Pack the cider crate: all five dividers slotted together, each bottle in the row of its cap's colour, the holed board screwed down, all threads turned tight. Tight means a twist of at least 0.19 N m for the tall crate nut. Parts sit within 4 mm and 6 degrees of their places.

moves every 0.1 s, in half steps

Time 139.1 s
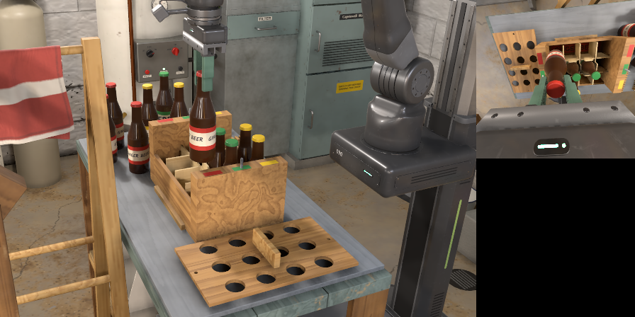C526 R488594532500600500457500590029e569512573

R502544502
R502566502
R502574502
R502580502
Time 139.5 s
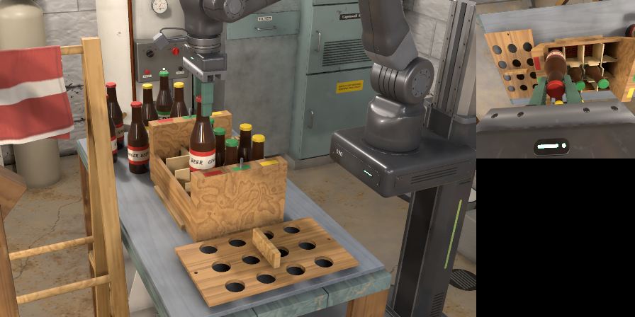C526 R488607532500600500457500590029e566514570

R502580500
R502580500
R504578502
R504564502
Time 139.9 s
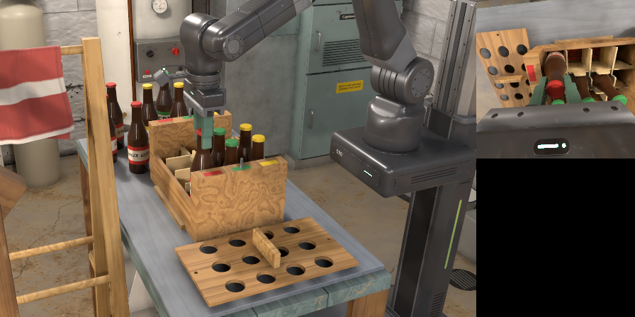C526 R488625532500600500457500590029e560519566

R502548502
R502532502
R502522502
R502510502
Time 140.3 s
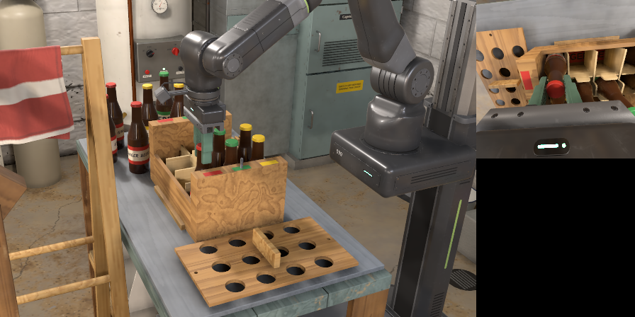C526 R488634532500600500457500590029e557522564

hold
hold
R502500502500500500519
hold
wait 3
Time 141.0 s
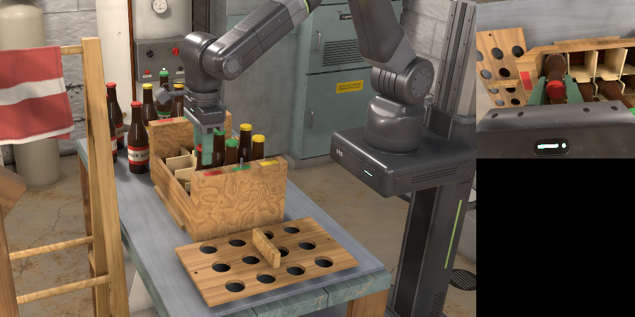C526 R488634532500600500457500590032e557522564

hold
R502484500
R502458502
R495432511
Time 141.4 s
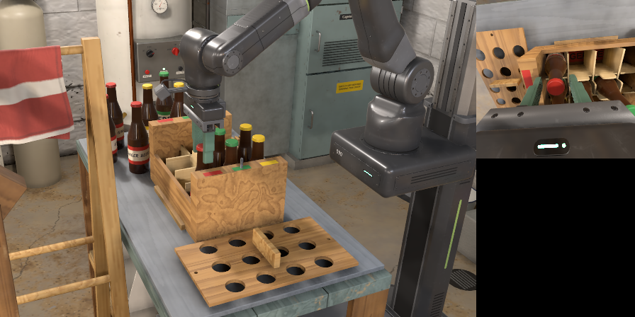C526 R488631532500600500457500590048e558521565

R485414526
R470424549
R453454573
R441486587
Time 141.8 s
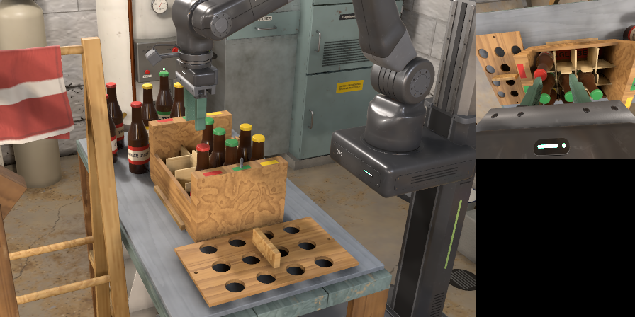C526 R482617541500600500457500590048e559517572

R436504593
R438510593
R440512593
R440512591
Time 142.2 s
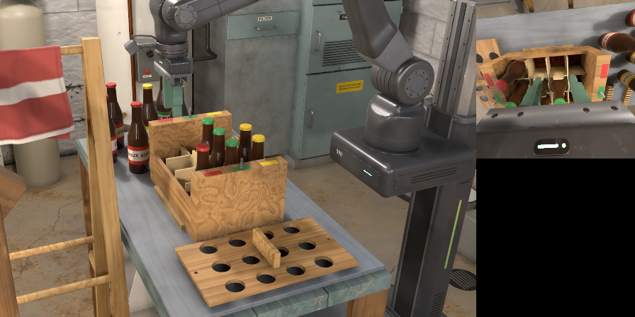C526 R470618558500600500457500590048e550521579

R440512591
R438512591
R438510591
R440512591
